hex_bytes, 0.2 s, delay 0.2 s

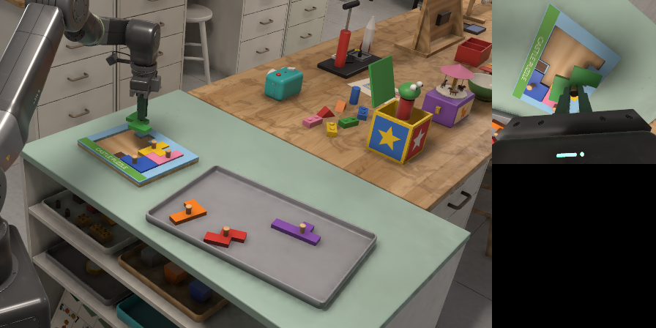R -198 809 1556, 0 100 0, 9 0 100, 14. Base. Camera 919, 6 52 85, 99 -11 0

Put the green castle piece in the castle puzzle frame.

85E82F8EE7FF7F38AEFF6800800800
